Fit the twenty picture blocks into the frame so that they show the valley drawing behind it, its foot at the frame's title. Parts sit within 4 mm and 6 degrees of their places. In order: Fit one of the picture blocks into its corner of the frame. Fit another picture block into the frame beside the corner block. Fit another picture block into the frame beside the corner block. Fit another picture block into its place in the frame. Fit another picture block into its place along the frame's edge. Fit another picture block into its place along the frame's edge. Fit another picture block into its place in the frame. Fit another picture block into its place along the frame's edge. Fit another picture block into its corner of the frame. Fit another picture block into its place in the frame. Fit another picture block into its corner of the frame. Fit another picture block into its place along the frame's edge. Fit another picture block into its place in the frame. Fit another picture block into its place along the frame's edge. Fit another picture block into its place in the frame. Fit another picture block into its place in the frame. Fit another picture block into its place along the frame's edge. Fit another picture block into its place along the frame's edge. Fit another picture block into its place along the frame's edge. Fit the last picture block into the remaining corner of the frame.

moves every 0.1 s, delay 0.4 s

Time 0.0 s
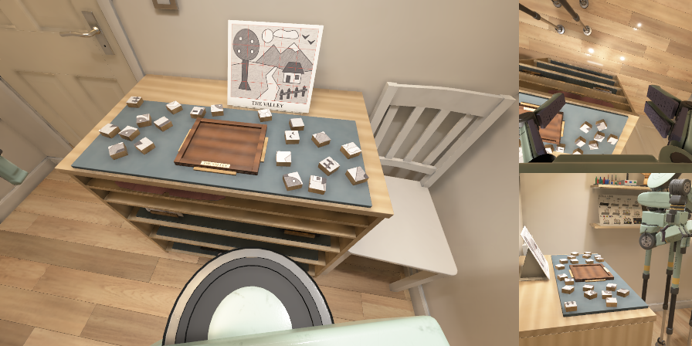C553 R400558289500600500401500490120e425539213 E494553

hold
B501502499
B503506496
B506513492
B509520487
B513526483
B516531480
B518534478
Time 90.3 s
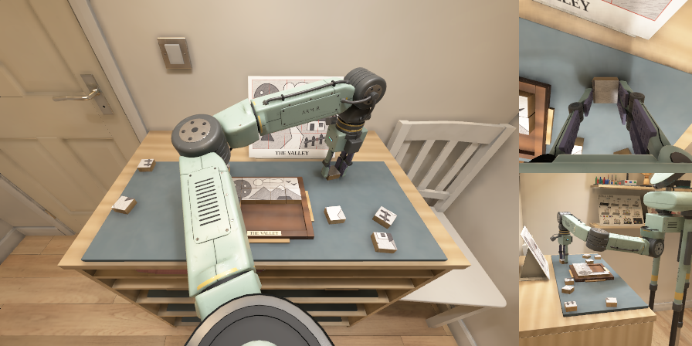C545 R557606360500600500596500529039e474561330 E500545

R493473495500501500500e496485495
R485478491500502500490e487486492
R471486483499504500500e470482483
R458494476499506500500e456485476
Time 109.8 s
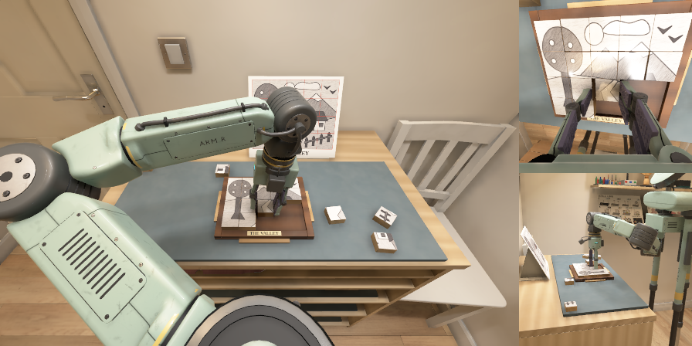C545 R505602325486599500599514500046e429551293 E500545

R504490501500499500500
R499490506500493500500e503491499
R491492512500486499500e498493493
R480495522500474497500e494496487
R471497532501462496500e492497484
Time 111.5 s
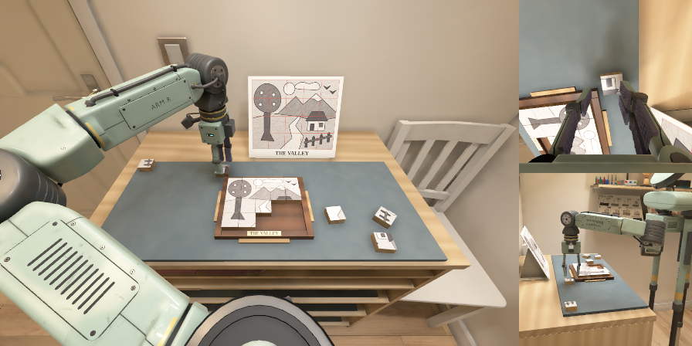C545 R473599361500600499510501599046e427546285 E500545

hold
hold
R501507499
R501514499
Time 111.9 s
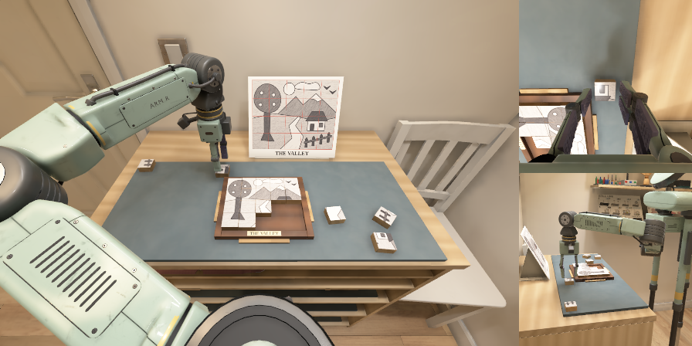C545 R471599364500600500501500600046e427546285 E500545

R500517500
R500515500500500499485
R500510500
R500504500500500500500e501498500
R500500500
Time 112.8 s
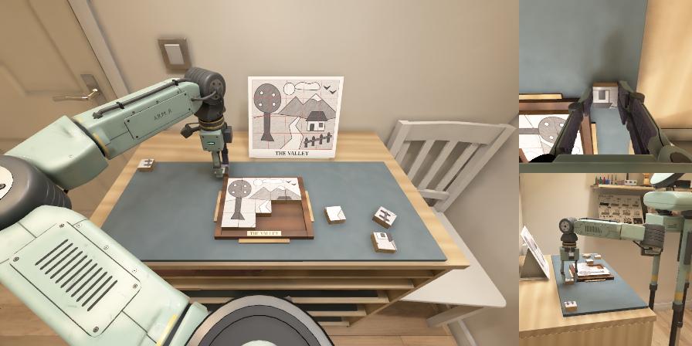C545 R471606363500600500501500600040e426549285 E500545

R501476499500499500500
R507473494500494500500
R515479488500486500500e503492498
R529487477500473500500e501495497
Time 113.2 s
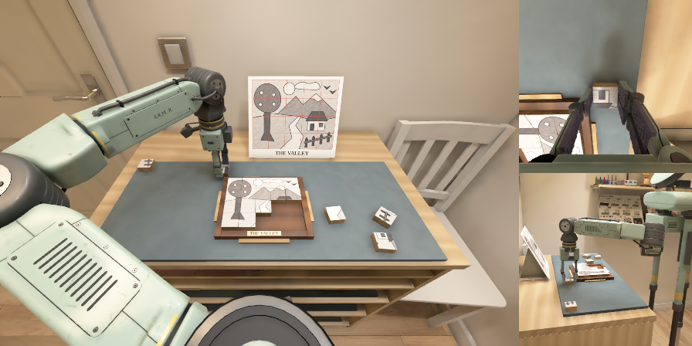C545 R471606363500600500501500600039e426548285 E500545

R541494467499461500500e499500499
R548498460499454500500e502492498
R549500460499452499500e508480496
R549501460499452499500e510478498
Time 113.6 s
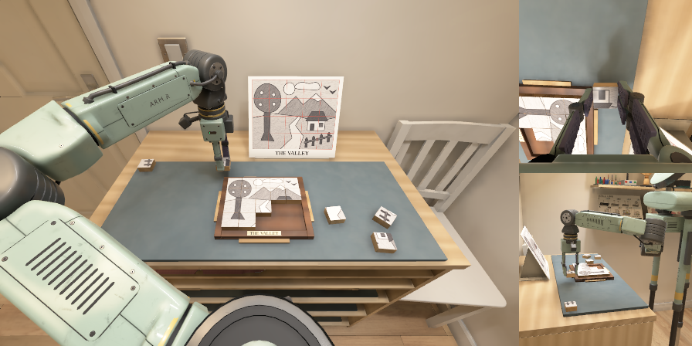C545 R474596361500600501492499600039e427544284 E500545

R547502461500454499500e510485503
R546503462500456499500e508498512
R546504462499455499500e508509523
R537503470499465499500e507514525
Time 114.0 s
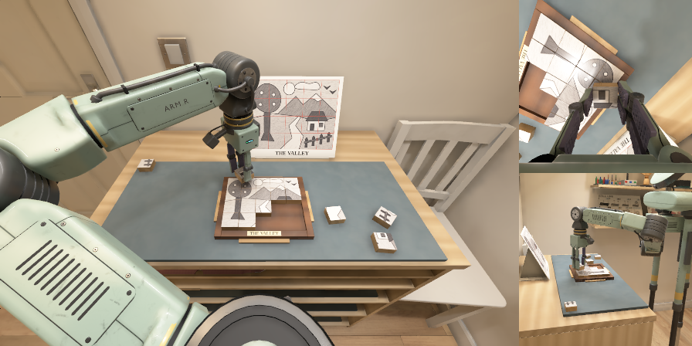C545 R492595346499600501436499577039e428540283 E500545

R525503480499476499500e506513521
R513502490499487499500e503509512
hold
hold
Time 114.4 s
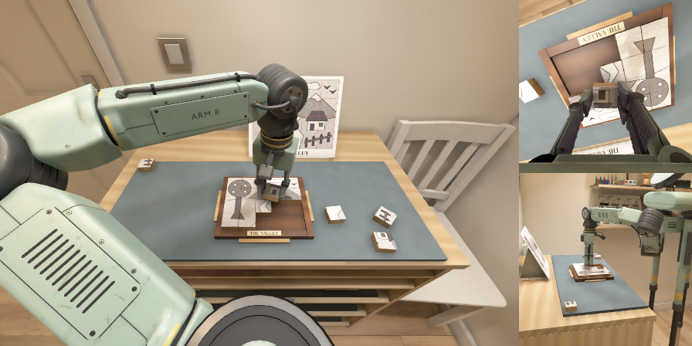C545 R509595332499600501405499530039e432537287 E500545

hold
R500506500e497512506
R500512501e496522511
R500516501e497520510
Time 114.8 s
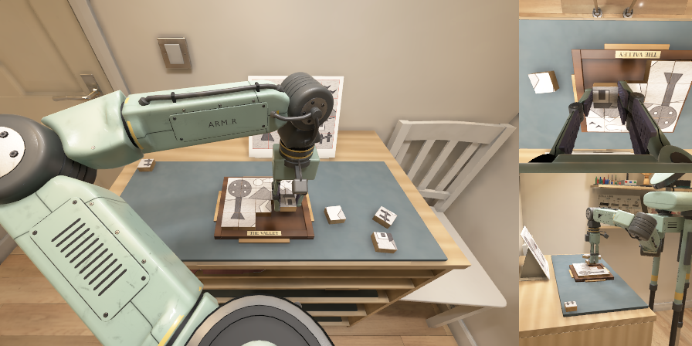C545 R519597324500600500400500499039e434541293 E500545

R500515501
R500511501
R500506502501500500510
R500502501501500500507
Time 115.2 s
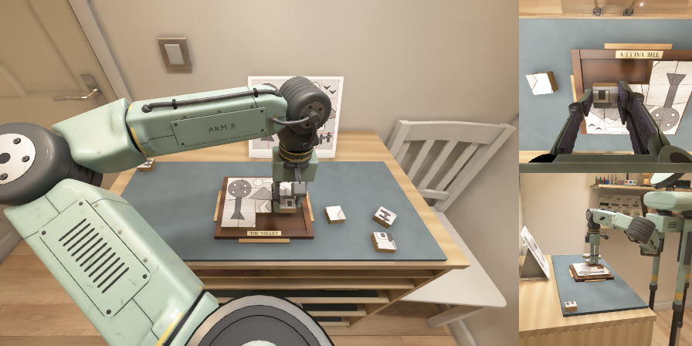C544 R518598325500600500400500499039e433545295 E500545

hold
hold
R500500500500500501500
R501496500500500508500
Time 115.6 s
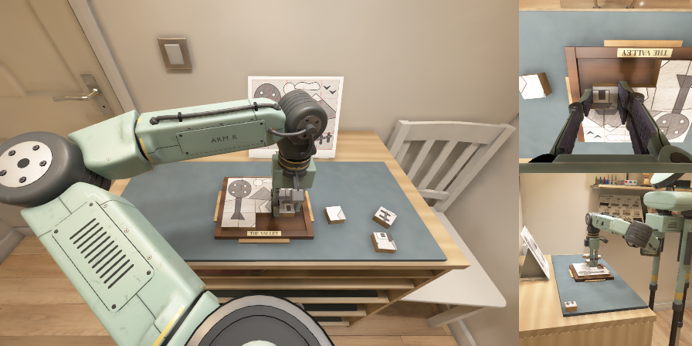C545 R519604325500600500400500500041e433549297 E500545

R502493500500500515500
R499494501500500512500
R492498500
R487500500
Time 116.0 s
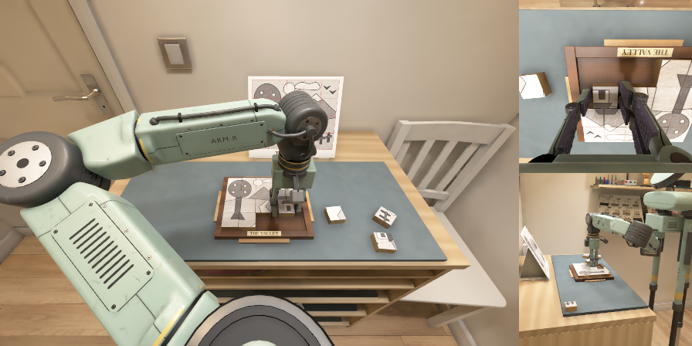C545 R519604325500600500400500500046e433548297 E500545

R487500500
hold
R497500500
hold
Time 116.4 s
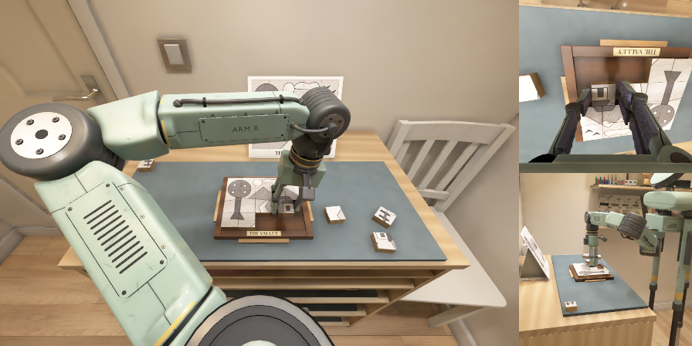C545 R518602325485599500401485499046e439541301 E500545

hold
R503496500
R507492500
R513491500500499499500
R521493500500498498500
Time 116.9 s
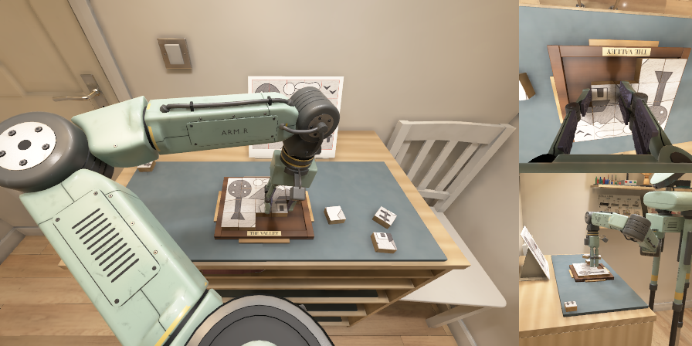C545 R514602325486599500401486499046e437543298 E500545

R537495499500497495500e521507526
R552498498500496493500e530509534
R560501498500495492500e537506535
R558502497500494493500e538512535
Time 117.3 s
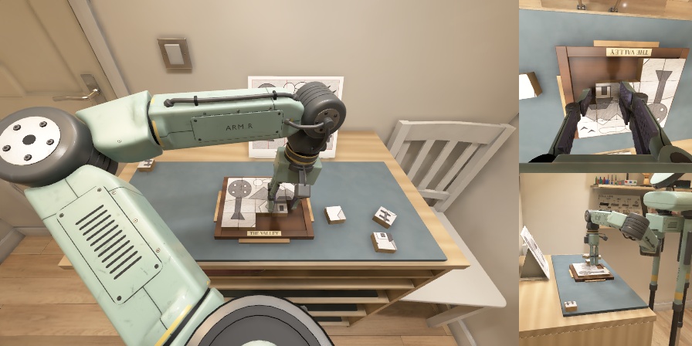C545 R517599325486599500401486499046e439541300 E500545

R545502498501495494500e529514527
R528503499501497496500
R513502499
hold
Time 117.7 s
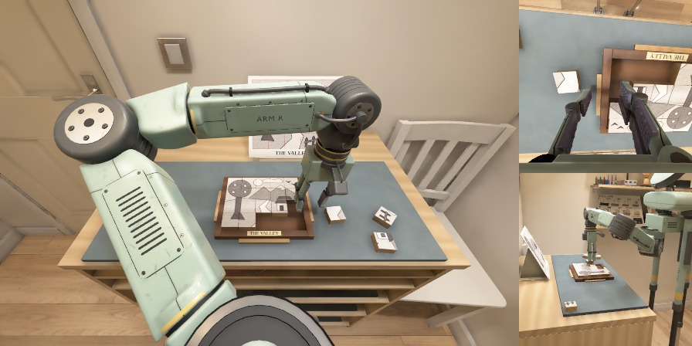C545 R536598325494600499400494493046e450543312 E500545

R501500501500500499500
hold
R500501500
R499507500
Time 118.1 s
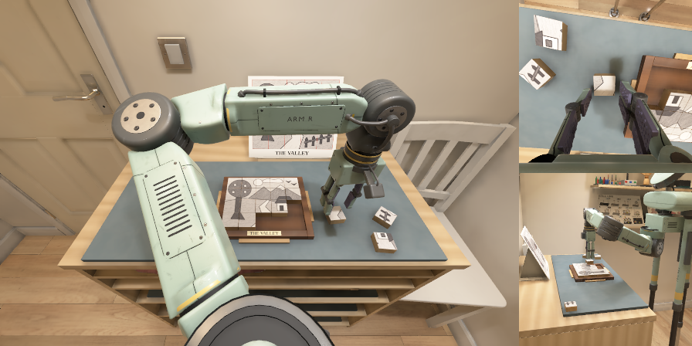C545 R549599324499600500401499489046e460546320 E500545

R499513500
R500516500
R501515500500500500485
R500509500
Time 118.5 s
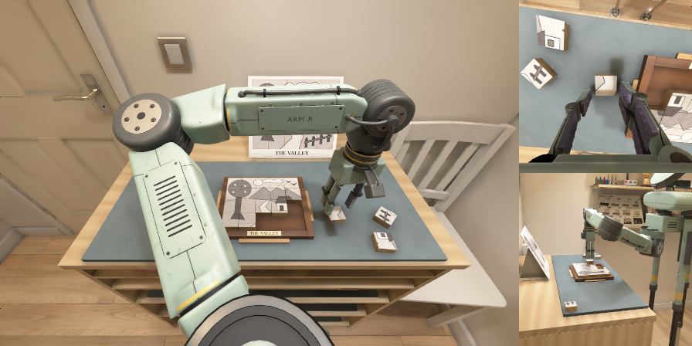C545 R550599324500600500401500489046e460546320 E500545

hold
R500500500
hold
hold
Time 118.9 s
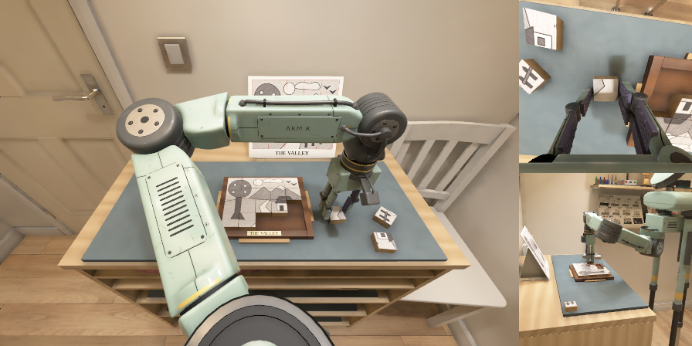C545 R550604324500600500401500489046e460549321 E500545

hold
hold
R500498500
R500488500
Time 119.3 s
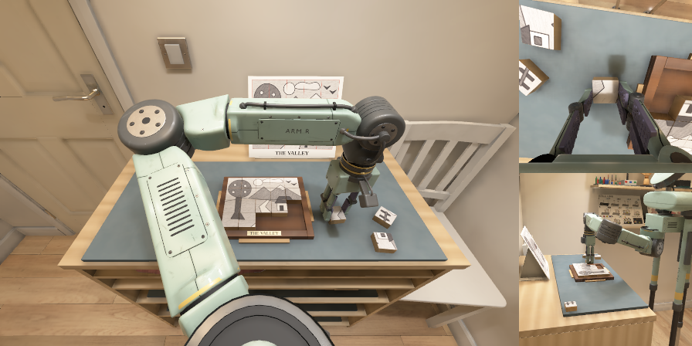C545 R550606324500600500401500489039e460549321 E500545

R499478500500501500500
R496476499500507500500
R493480498500516500500
R487488497500530500500e490510498
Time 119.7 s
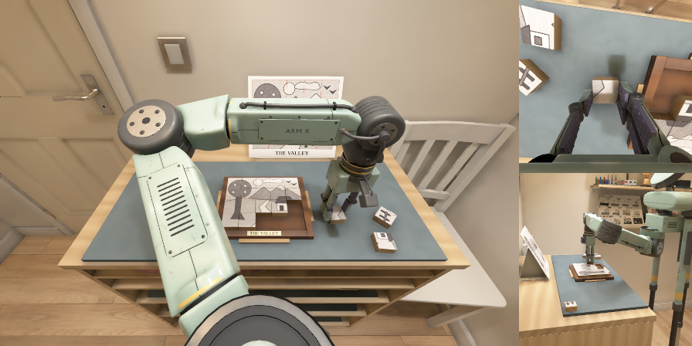C545 R550606324500600500401500489039e460549321 E500545

R482495496500541500500e486520499
R478498495500549500500e482516494
R477499496500552501500e480506489
R477500495500552501500e479499485
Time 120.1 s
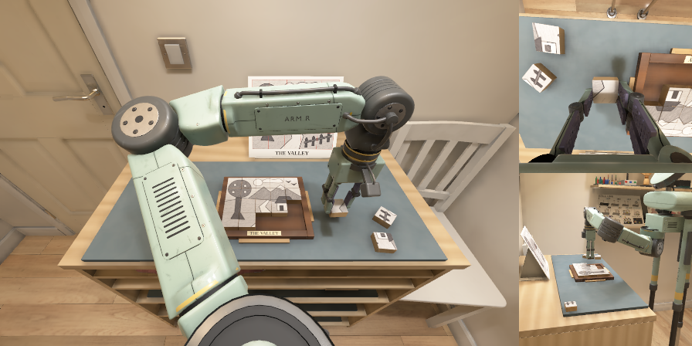C545 R548597324500600500400500500039e459548320 E500545

R477500495500552501500e478496482
R477501494500553500500e478496480
R477500494500554500500e478499480
R477500495500553501500e480502482
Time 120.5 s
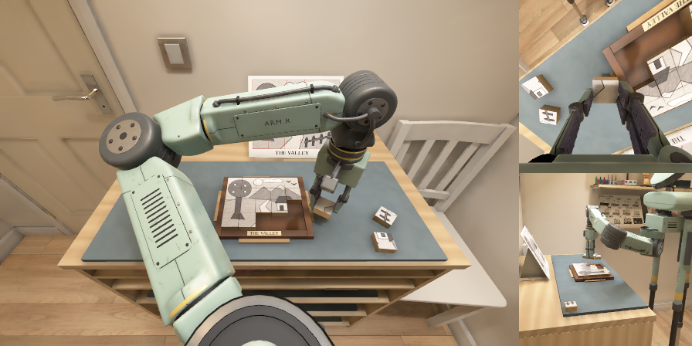C545 R540595322501600500421500561039e451553317 E500545

R477501495500553501500e482501481
R477501495499554501500e481499479
R477501495499553500500e481503479
R477501495500554500500e481502477
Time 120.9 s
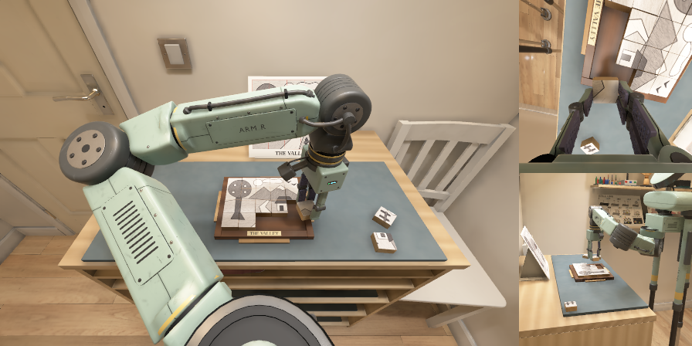C545 R530596320501600500485500599039e442553309 E500545

R477502495500553500500e482501476
R477502494500552501500e483499475
R479501495500548500500e485495473
R484501497500537500500e489498480
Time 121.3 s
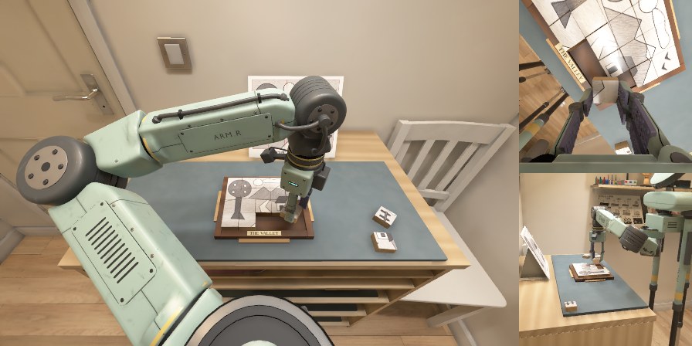C545 R520596318500600500557500582039e434554301 E500545

R490501498500524500500e493506491
R496501499500511501500e496507499
R499500500500504500500e499502500
hold
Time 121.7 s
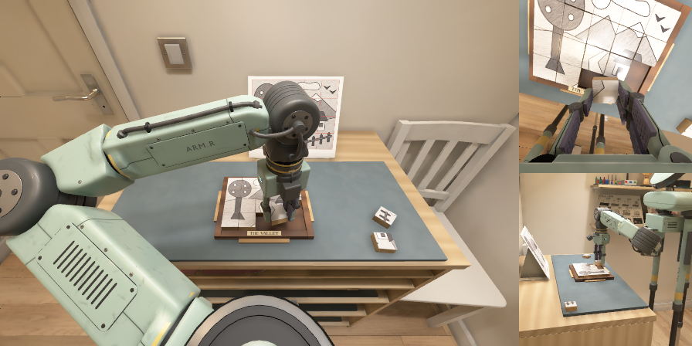C545 R511597315500600500597500523039e426554290 E500545

R500500500500500500500
R500501500
R500505500
R500510499
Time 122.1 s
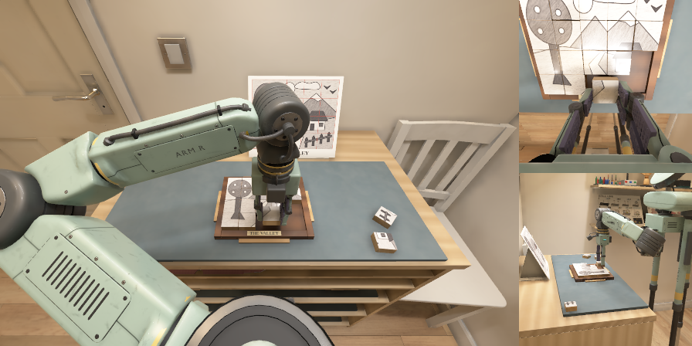C545 R508597315500600500600500501039e425555287 E500545

R500511500
R500508501
R500507501
R500507501
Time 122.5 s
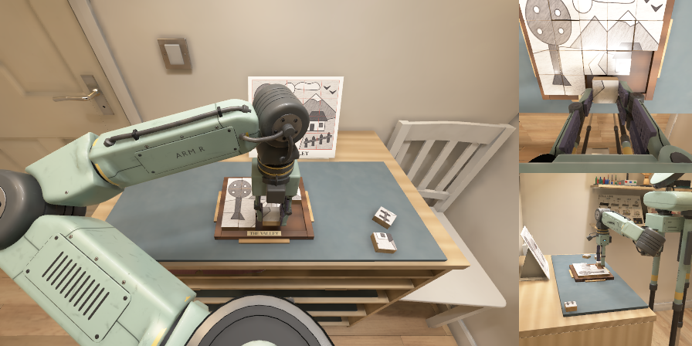C545 R508598315500600500600500500039e424556288 E500545

R500507500
R500506500500500500510
R500504500500500500507
hold
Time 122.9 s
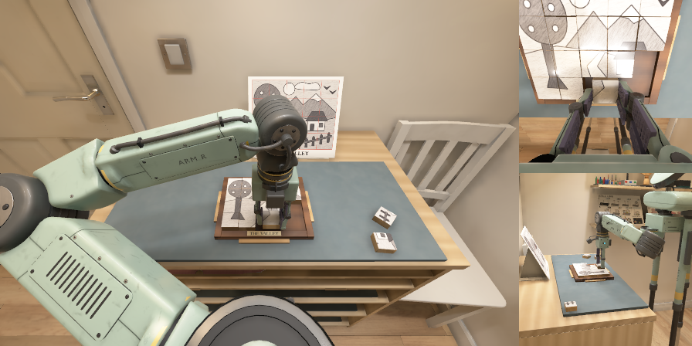C545 R508601315500600500600500501039e424558288 E500545

hold
R500499500500500501500
R501496500500500508500
R501493500500500515500e522465519
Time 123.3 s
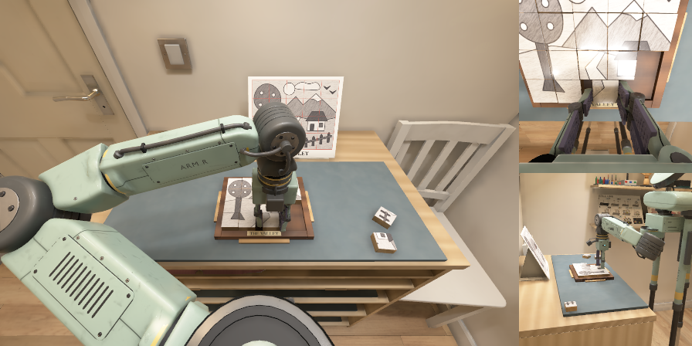C545 R508604315500600500600500501043e424559288 E500545

R498494500500500512500e516472511
R492497500
R488500501
R487500501
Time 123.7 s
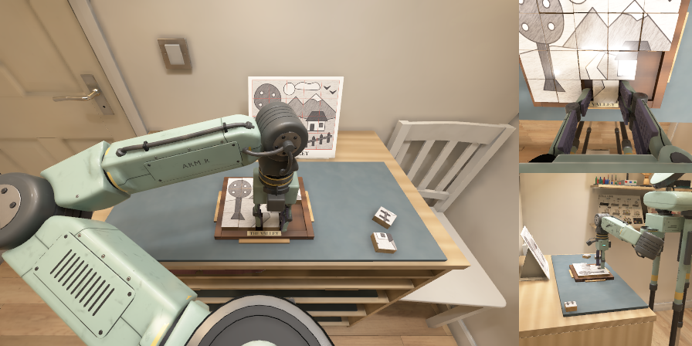C545 R508604315499600500600501501046e426557290 E500545

R492500500
hold
hold
hold
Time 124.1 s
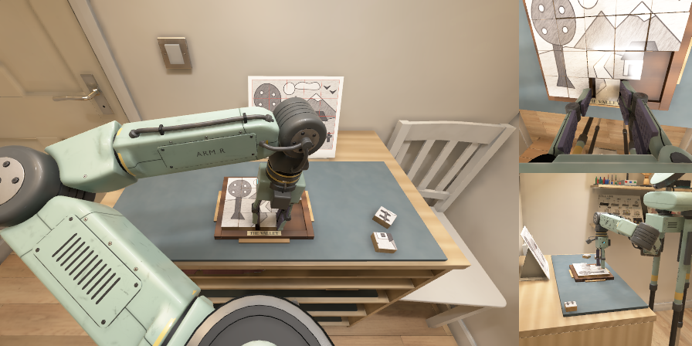C545 R507602315485599500599515501046e428551291 E500545

hold
R503495500
R506489500
R512488499
R519491497500501499500e513487512
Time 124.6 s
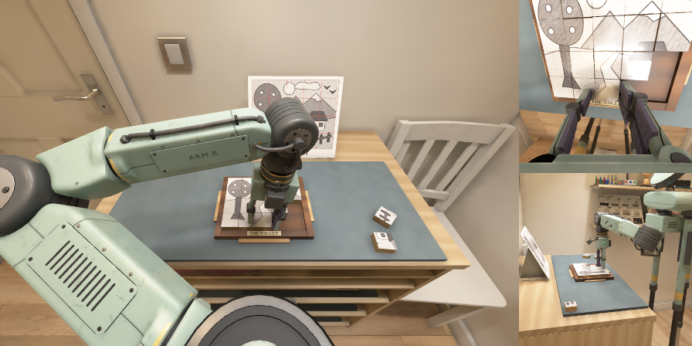C545 R504602315485599500599515501046e427552289 E500545

R534495494500502498500e521484521
R547497491500502497500e531483530
R556499490500502496500e539483535
R558500489500502496500e544493541
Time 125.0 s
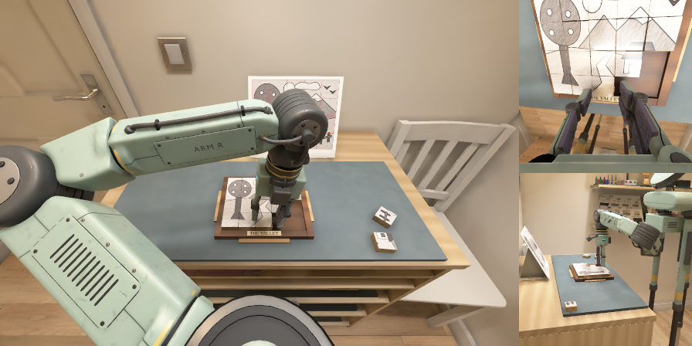C545 R508598315485599500599515500046e429549292 E500545

R559500489500502496500e548501544
R558501489500502496500e551503540
R559502489500503495500e554510538
R559503488499503495500e555509532
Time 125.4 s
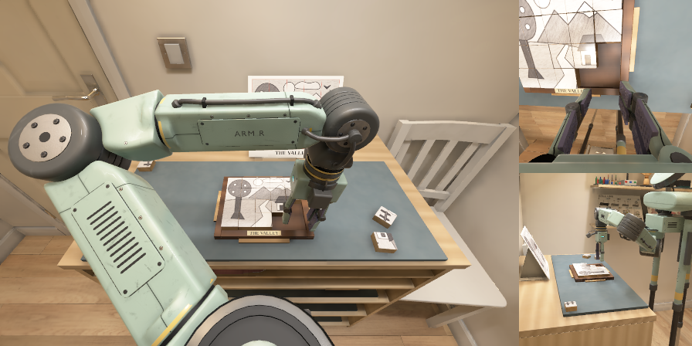C545 R527597311489599500599511498046e441542303 E500545

R557504490499502495500e554503523
R554504490500502496500e552504519
R541503492e543514517
R525503496500501498500e526514511
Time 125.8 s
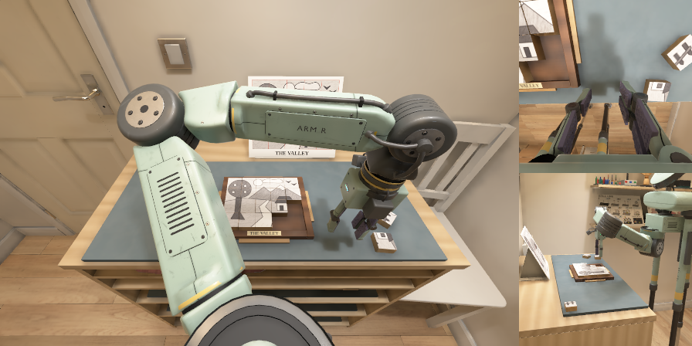C545 R551597307495600501600505494046e463543320 E500545

R512501499
hold
R501500500500500499500
hold
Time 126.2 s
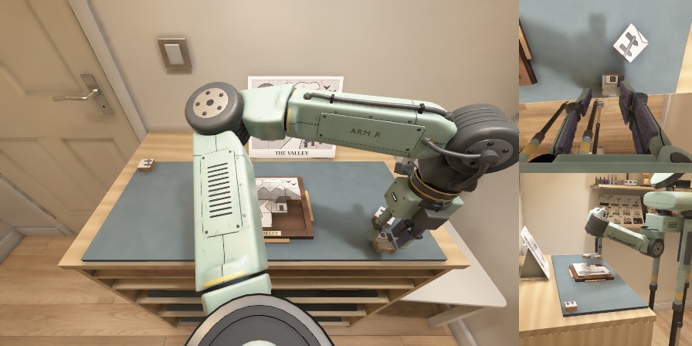C545 R571599303498600500600502491046e484546329 E500545

hold
hold
R500507500
R500514500
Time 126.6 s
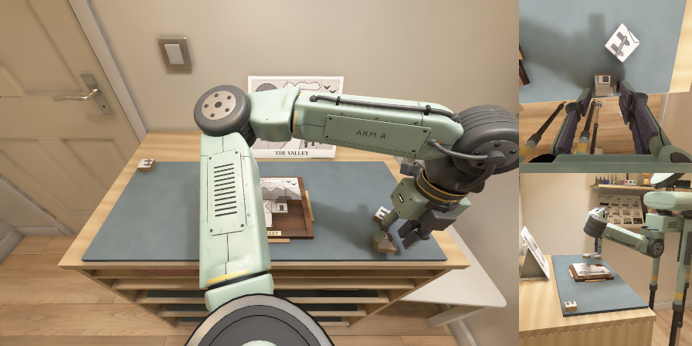C545 R573599303500600500600500491046e487547330 E500545

R500517500
R500515500500500500485
R500509500
hold
hold
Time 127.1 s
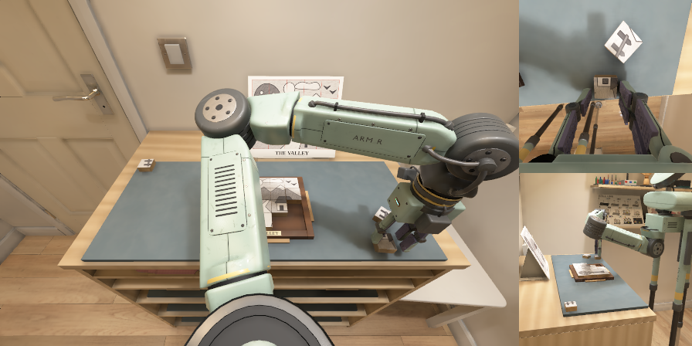C545 R573603303500600500600500491046e487549330 E500545

hold
R500500500
hold
hold
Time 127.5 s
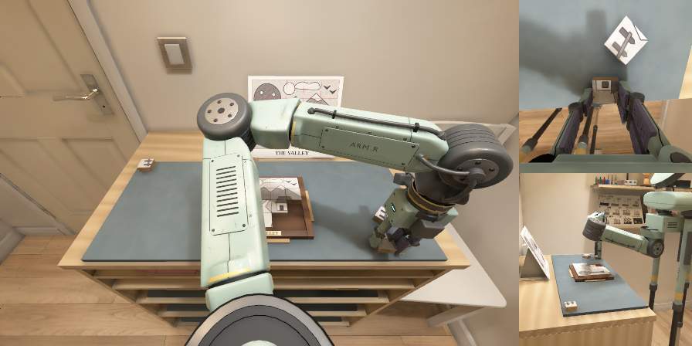C545 R573606303500600500600500491040e487551331 E500545

R500498500
R500488500
R499477500500499500490e498488496
R493474502500493500500e491485493
R485479506500485500500e481486491
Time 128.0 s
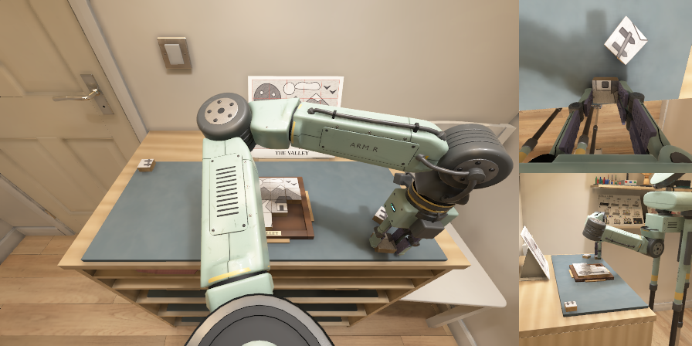C545 R573606303500600500600500491039e487551331 E500545

R472488512500472500500e465488487
R460494517500460500500e452488481
R454498520500453500500e447500481
R450500521500449501500e447507479
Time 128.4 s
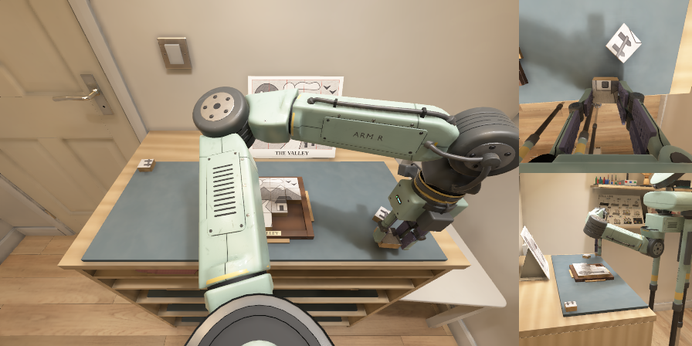C545 R573600303500600500600500492039e486547330 E500545

R450501521499449501500e448504473
R451502521500449501500e450495466
R452502520500451501500e454492462
R456503518500455501500e462492463
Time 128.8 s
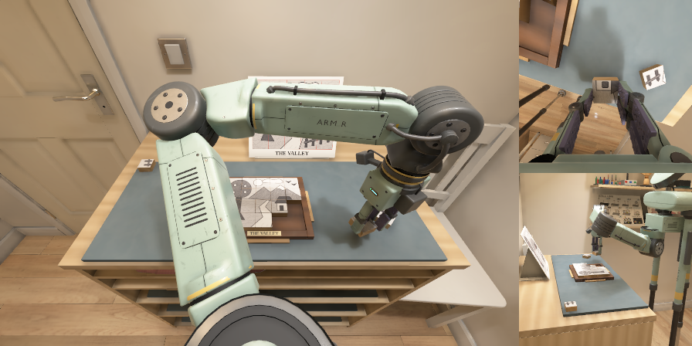C545 R560595308501600500593499537039e468544323 E500545

R466503514500465500500
R478502509500477500500e484504485
R490501505500489501500e493506496
hold
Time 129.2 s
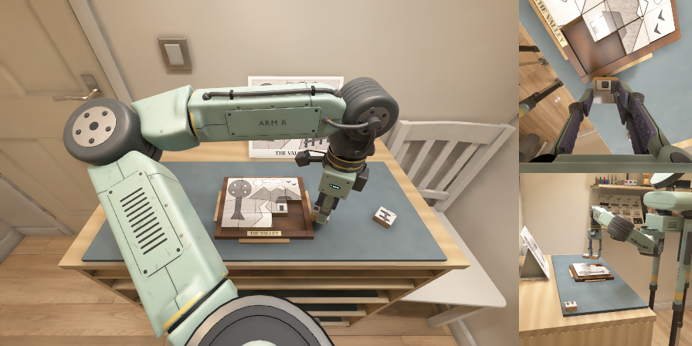C545 R536596318500600500536500593039e447544309 E500545

R500500500
hold
R500501500
R500506500
